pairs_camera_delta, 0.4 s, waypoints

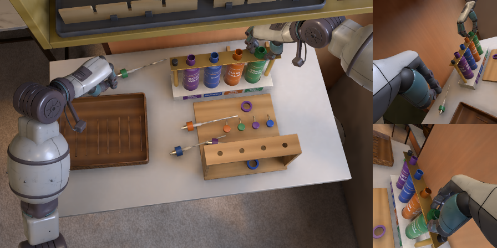R 231 -229 1127, -2 28 96, -81 -56 15, 30, tips 22 31 153, 30 81 155, 6 82 154. L -214 -117 1025, 18 8 98, -54 84 3, 0, tips 15 -54 147, 30 -54 152, 9 -56 76. Base. Camera 1195, 0 -34 -94

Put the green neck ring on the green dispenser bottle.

R: position x=+0 y=+0 z=+1 rotation rx=+0.1 ry=-0.1 rz=+0.1 grip=+1 thumb thumb_x=+0 thumb_y=-1 thumb_z=+0 index index_x=+0 index_y=+1 index_z=+0 middle middle_x=+0 middle_y=+1 middle_z=+0 | L: position x=+0 y=-1 z=+0 rotation rx=-0.5 ry=-0.5 rz=-0.5 grip=+1 thumb thumb_x=+6 thumb_y=-9 thumb_z=-3 index index_x=-1 index_y=+11 index_z=-5 middle middle_x=+0 middle_y=+2 middle_z=+7 | base forward=+0 left=+1 turn_left=+0.0
